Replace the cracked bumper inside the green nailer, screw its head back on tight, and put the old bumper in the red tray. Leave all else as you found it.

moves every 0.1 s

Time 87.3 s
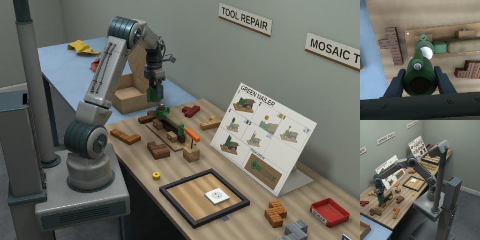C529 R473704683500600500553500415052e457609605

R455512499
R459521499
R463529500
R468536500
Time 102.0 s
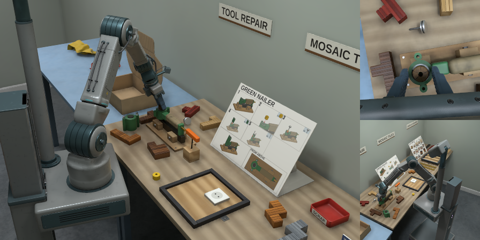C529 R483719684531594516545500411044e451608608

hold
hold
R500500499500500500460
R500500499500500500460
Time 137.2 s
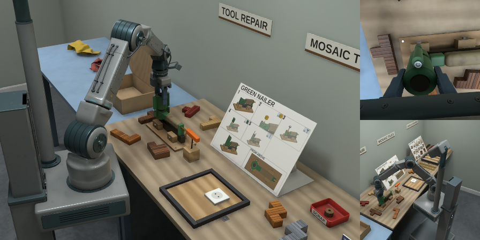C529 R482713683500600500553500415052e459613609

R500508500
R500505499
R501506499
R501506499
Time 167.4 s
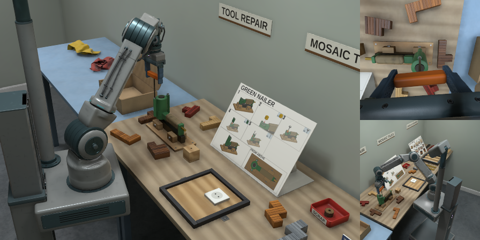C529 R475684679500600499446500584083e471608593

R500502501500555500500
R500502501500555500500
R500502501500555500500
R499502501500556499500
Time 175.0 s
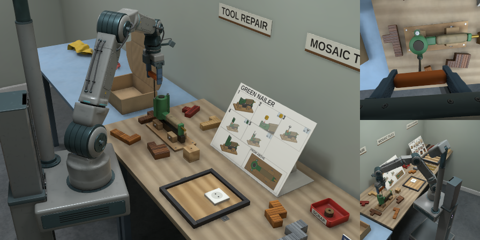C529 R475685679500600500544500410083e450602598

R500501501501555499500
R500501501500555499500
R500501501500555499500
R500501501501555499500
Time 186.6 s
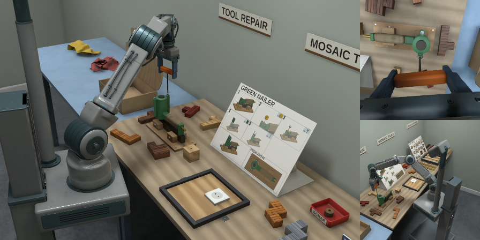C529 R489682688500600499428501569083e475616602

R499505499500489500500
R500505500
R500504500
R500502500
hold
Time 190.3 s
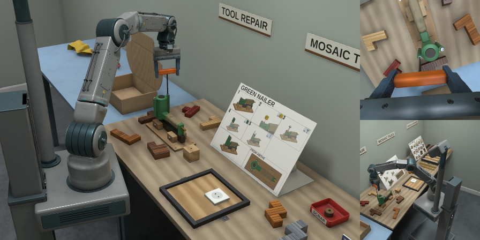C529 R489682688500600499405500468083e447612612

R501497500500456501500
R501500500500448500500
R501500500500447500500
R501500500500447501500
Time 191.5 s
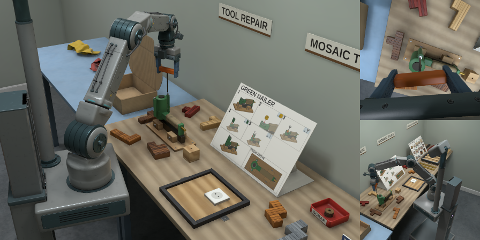C529 R489682689500600500589500454083e460611607

R500500500500446501500
R500500500500447500500
R499500500500447500500
R499500500500447500500
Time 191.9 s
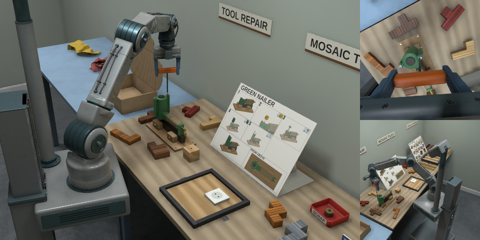C529 R489682689500600500595500532083e464612605

R500499499500447500500
R500499499500446501500
R500500499500446501500
R500501499500447500500
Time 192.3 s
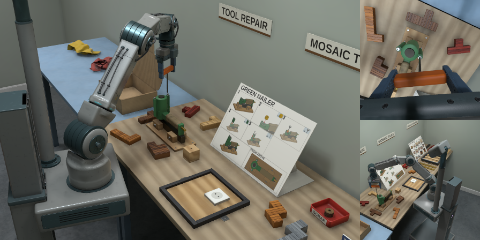C529 R489682689499600500542501591083e469614604

R500500499500447500500
R500499499500447500500
R500500499500447501500
R500500499500446501500
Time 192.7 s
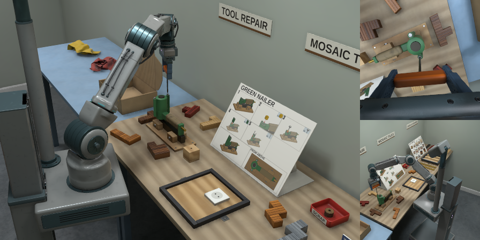C529 R489682688500600499465501593083e473615602

R500500500501450501500
R500502500500469500500
R500505499500489500500
R500506500
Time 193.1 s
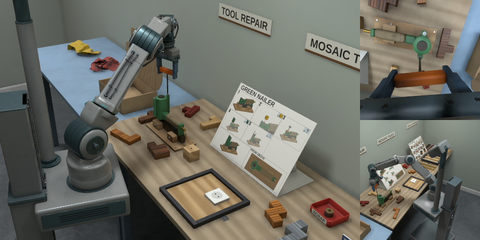C529 R489683688500600499425500566083e476617602

R500504499
hold
R500501500
R500501500
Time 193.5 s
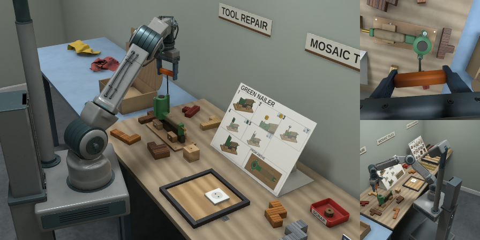C529 R489684688500600500425500566083e476617601

hold
R500501500500504500500
R500501500500522500500
R500501501500543500500
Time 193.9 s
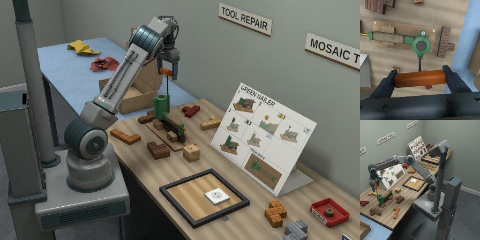C529 R489684688500600500435500576083e475616602

R500501501500553500500
R500501501500554500500
R500501501500554500500
R500501501500555500500
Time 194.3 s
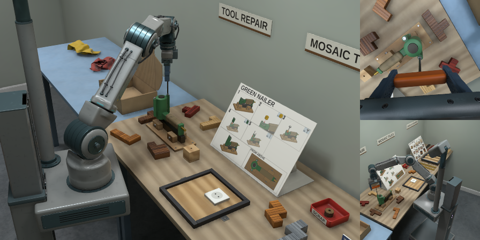C529 R489684688499600500509500600083e471614603

R500501501500555500500
R500501501500554499500
R499501501500554499500
R500501501501554500500
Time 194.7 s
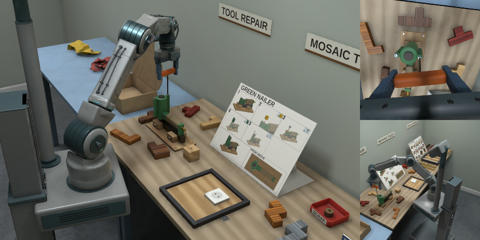C529 R489684688500600500579500561083e466613605

R500501501501554500500
R500501501501554500500
R500501501500555499500
R500501501501555500500
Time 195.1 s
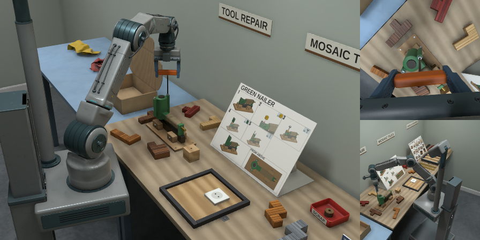C529 R489684688500600500599500483083e461612606

R500501501501554500500
R500501501501554500500
R500501501500554499500
R499501501501554499500
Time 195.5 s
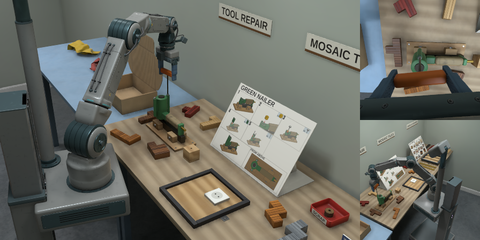C529 R489684688500600499555499417083e457611608

R500501501501554499500
R500501501501554500500
R500501501501555500500
R500500501501555499500
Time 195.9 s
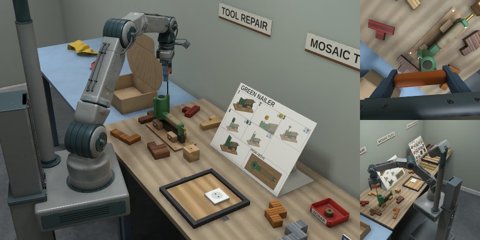C529 R489684688500600499477499403083e452611610

R500500501501554499500
R500500501501554499500
R500500500501554499500
R500500500501550499500
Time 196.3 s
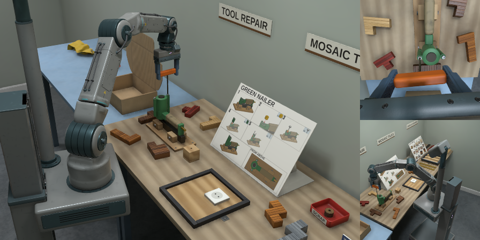C529 R489684688500600499413500450083e448612612

R500496500
R500492500500499500500
R500492500500473500500
R501497499500455500500
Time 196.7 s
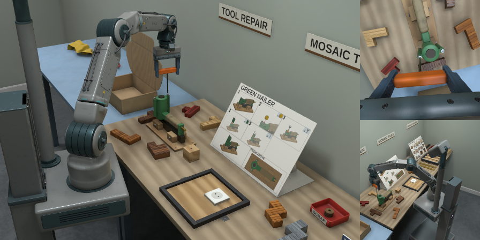C529 R489682688501600499410500456083e448611612

R501500500500448501500
R501500500500447501500
R501500500500447501500
R500500500500447500500
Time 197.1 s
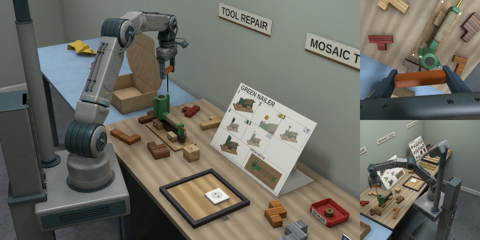C529 R489682688500600500469500405083e452611610

R500500500500447500500
R500499500500446501500
R500499500500446501500
R500500500500447500500
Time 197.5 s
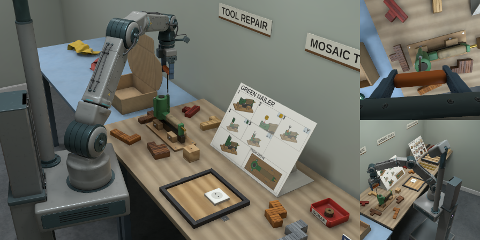C529 R489682688500600500547500412083e456611608

R499500500500447500500
R499500500500447500500
R500500500500447501500
R500500500500447501500
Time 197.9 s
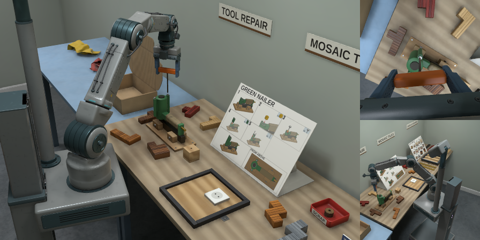C529 R489682689500600501596500472083e461611606

R500500500500446500500
R499500500500446500500
R499500500500447500500
R500500500500447500500
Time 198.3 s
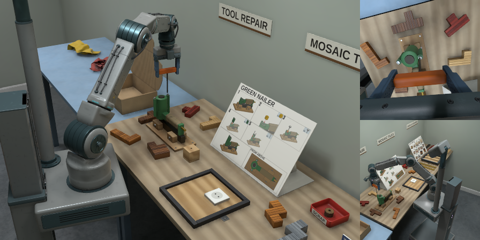C529 R489682689500600500586500550083e465612605

R500499499500447500500
R500499499500446501500
R500500499500446501500
R500500499500447500500
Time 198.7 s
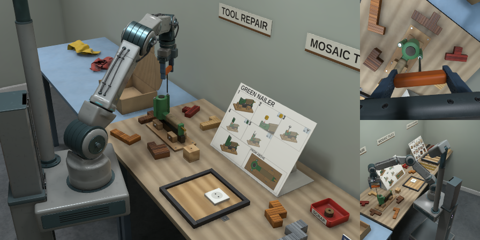C529 R489682688499600500523500597083e470614603

R500500499500447500500
R500500499500447501500
R501500499500447501500
R500500499501450500500
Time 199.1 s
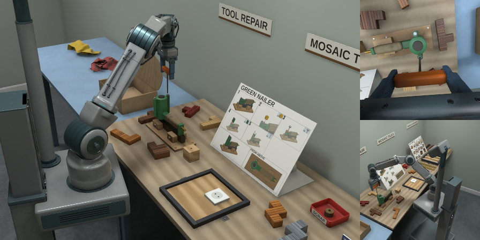C529 R489682688499600499446500584083e474616602

R500502499501469500500
R500505500500489500500
R500506500
R499505500
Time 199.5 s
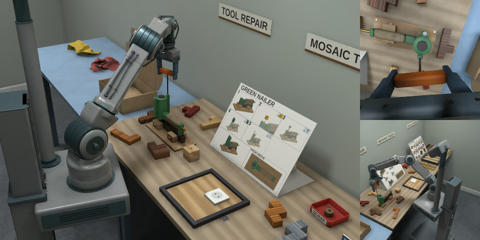C529 R489684688500600499425500566083e476617602

R500502500500500500500
R500501500
hold
hold
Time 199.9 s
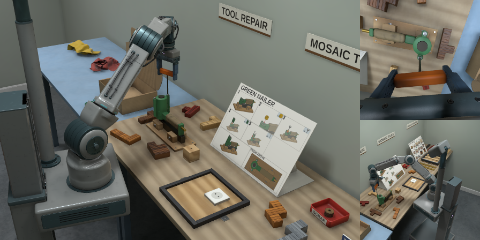C529 R489684688500600499425500566083e476617602

R500501500500523500500
R500501500500546500500
R500501501500554500500
R500501501500554500500
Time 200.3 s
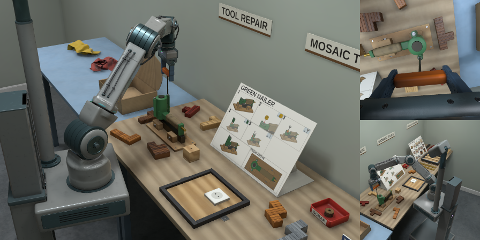C529 R489684688499600500469500595083e473615602

R500501501500554500500
R500501501500555499500
R500501501500555499500
R500501501500554500500
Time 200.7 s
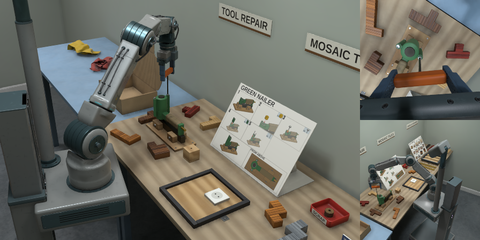C529 R489684688500600500549500587083e468613604

R500501501501554500500
R500501501501554499500
R500501501500554499500
R500501501500555500500
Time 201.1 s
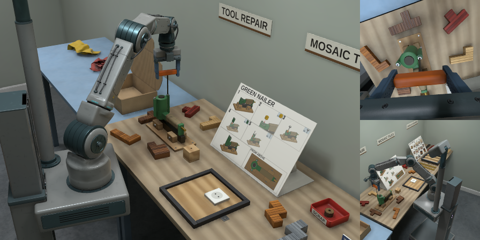C529 R489684688500600500597500524083e463612606

R500501501501555500500
R500501500501554499500
R500501501501554499500
R500501501501554500500
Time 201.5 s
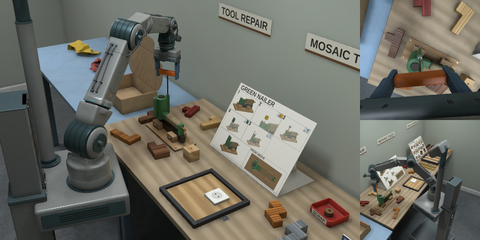C529 R489684688501600500584499446083e459611607

R500501501501554500500
R500501501501554500500
R500501501500555499500
R500501501500555499500
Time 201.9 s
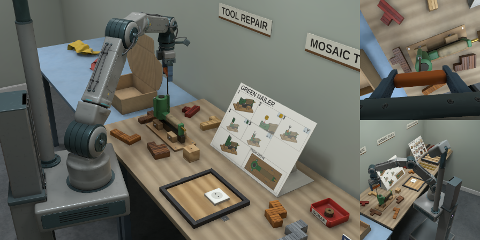C529 R489684688501600499518499402083e454611609

R500501501501554499500
R500501500501554499500
R500501500501554499500
R500501500501554499500
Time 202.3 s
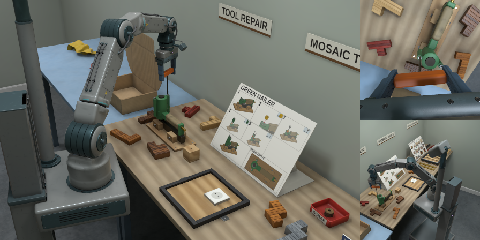C529 R489684688500600499440499420083e450612611

R500500500501554500500
R500500500500550500500
R500496500
R499492500500499499500
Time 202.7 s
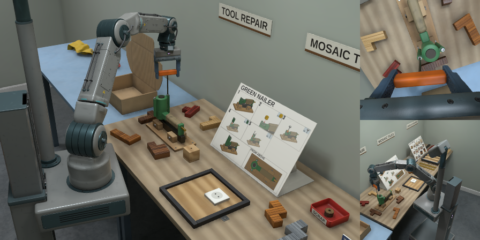C529 R489684688500600499404499472083e447612613

R500492499501473500500
R501497499500456501500
R501500500500448501500
R501500501500447500500
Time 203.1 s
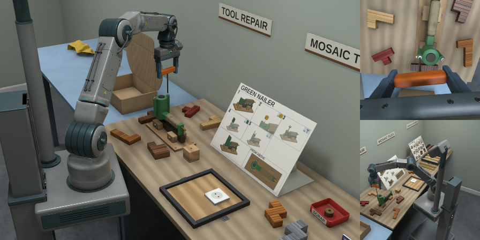C529 R489682688500600499434500425083e450611611

R500499500500447500500
R500500500500447500500
R501500500500446501500
R500499500500446501500
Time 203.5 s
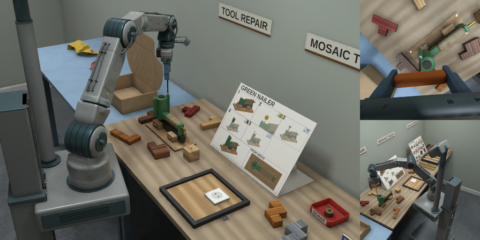C529 R489682688501600500509500400083e454611609

R500500500500447500500
R500500500500447500500
R500500500500447500500
R500500500500447501500
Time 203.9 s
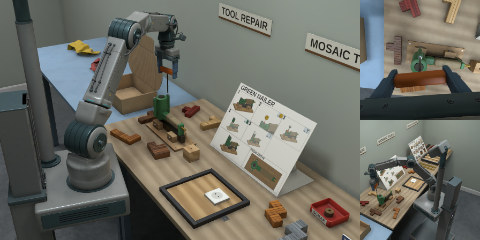C529 R489682689501600501578500437083e458611607

R499500500500446501500
R500500500500446500500
R500500500500447500500
R499500500500447500500
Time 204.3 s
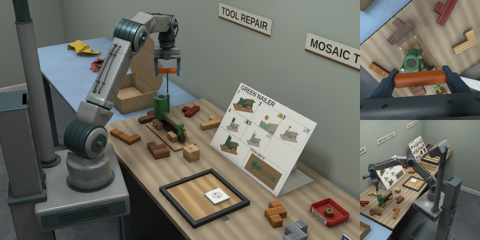C529 R489682689500600501599500512083e463612605

R499500500500447500500
R500499499500447500500
R500499499500446500500
R500500499500446501500
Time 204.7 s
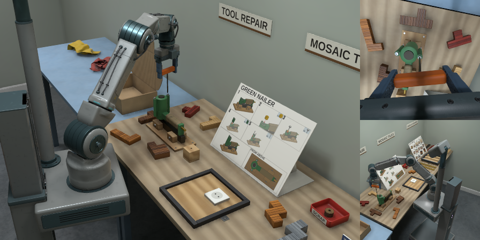C529 R489682689500600500560500580083e467613604

R499500499500447501500
R500500499500447500500
R500500499500447500500
R500500499500447501500
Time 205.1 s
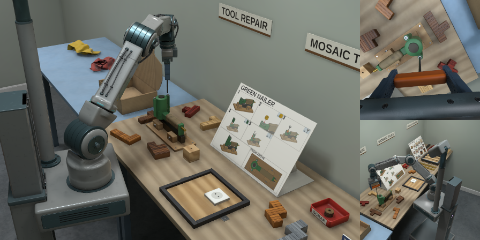C529 R489682688500600500484500599083e472615602

R501500499500447501500
R500500499501450500500
R500502500501469500500
R500505500500489500500
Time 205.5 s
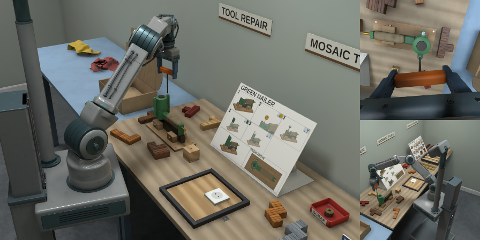C529 R489683688500600500426500568083e476616601

R500506500
R500504500
R500502499500500500500
R500501500
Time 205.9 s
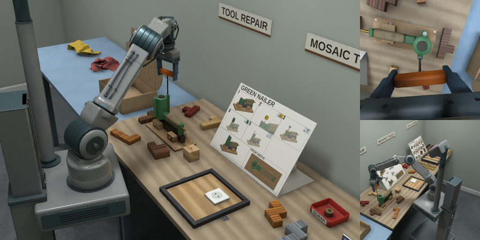C529 R489684688500600500425500566083e476617601

hold
hold
R500501500500522500500
R500501500500544500500
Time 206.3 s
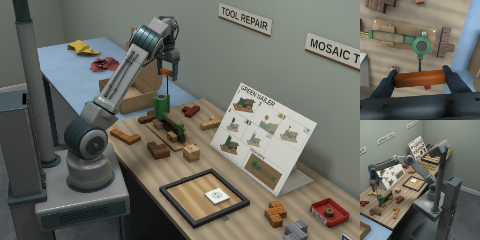C529 R489684688499600500434500575083e476617602

R500501501500552500500
R500501501500553500500
R500501501500553500500
R500501501500553500500
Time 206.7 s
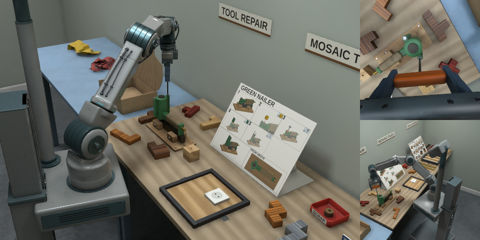C529 R489684688499600500507500600083e471614603

R500501501500553500500
R500501501500553499500
R500501501500552499500
R500501501500552500500
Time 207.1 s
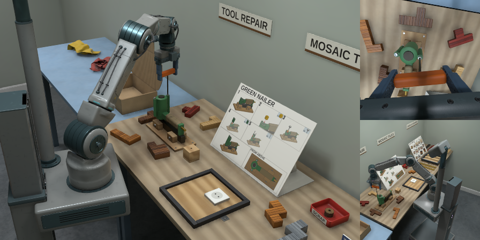C529 R489684688500600500576500565083e466613605

R500501501501553500500
R500501501501553499500
R500501501501553499500
R500501501500553500500
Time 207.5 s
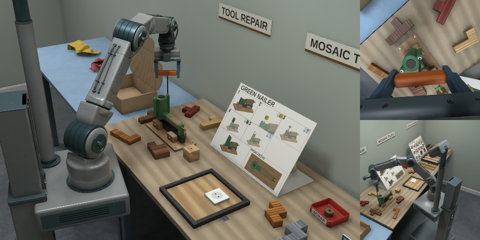C529 R489684688500600500600500491083e461612606

R500501501501553500500
R500501501501553499500
R500501501501552499500
R500501501501552500500
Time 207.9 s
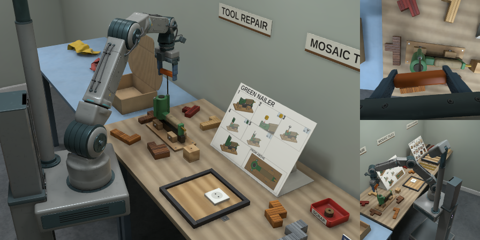C529 R489685688501600500563499422083e457611608

R500500501501553500500
R500500501501553499500
R500500501500553499500
R500500501501553499500
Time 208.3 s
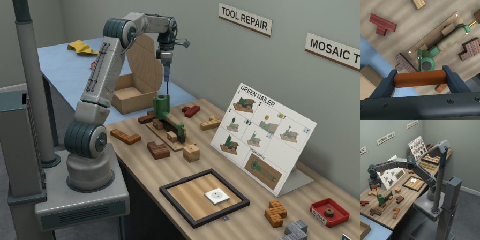C529 R489685688501600499488499401083e453612610

R500500501501553499500
R500500500501552499500
R500500500501552499500
R500500500501553499500
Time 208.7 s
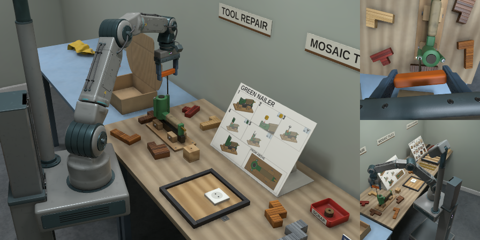C529 R489685688500600499421499438083e449612612

R500500500501553500500
R500500500500550500500
R499500500500532500500
hold
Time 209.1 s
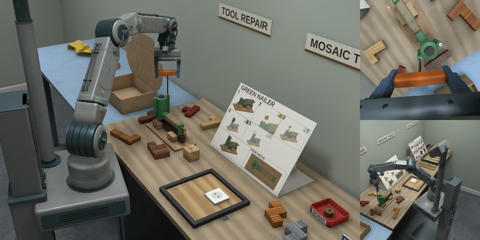C529 R489685688500600499400500498083e446612614

R499500500500503500500
hold
hold
R499500500500519500500
